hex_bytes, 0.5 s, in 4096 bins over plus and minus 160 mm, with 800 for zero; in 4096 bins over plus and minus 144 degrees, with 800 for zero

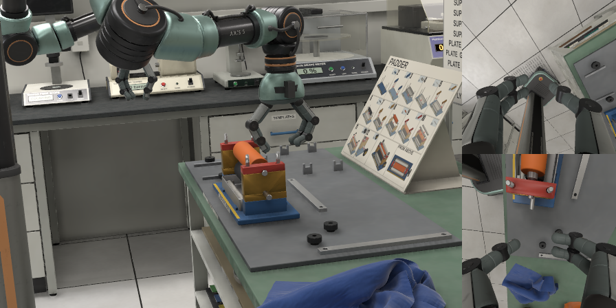R 83 334 1455, -1 100 1, 93 0 37, 46, tips 0 -37 137, 12 26 131, -12 26 130. L -275 315 2117, 0 100 0, 91 0 -42, 32, tips 0 25 146, 12 -24 147, -12 -24 147. Base. Camera 1332, -1 23 97, 100 5 0

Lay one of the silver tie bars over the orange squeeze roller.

6348AE8267FE7FE5C3C348008697E4800800800800800800800800800800800800BE6800800800800800800800800800800800800
